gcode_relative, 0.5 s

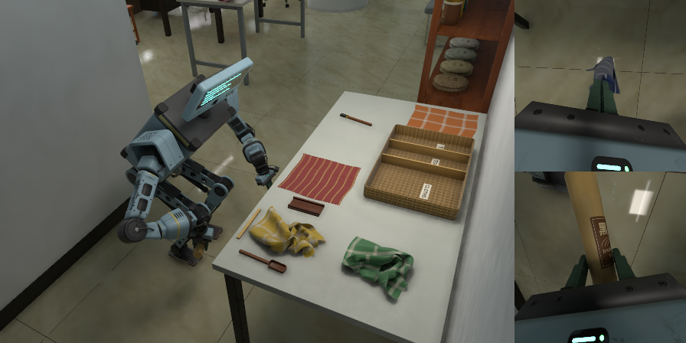R 289 -279 373, -17 0 -99, 93 34 -16, 44. L 429 205 390, 36 1 -93, -17 -98 -7, 2. Base. Camera 1253 -1320 1825, -41 69 -60, 88 47 -7

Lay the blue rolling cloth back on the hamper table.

T1 G91 G1 X1.0 Y0.0 Z46.3 A0.0 B0.0 C0.0 S37.7
T2 G91 G1 X0.3 Y0.1 Z46.2 A0.0 B0.0 C0.0 S3.2
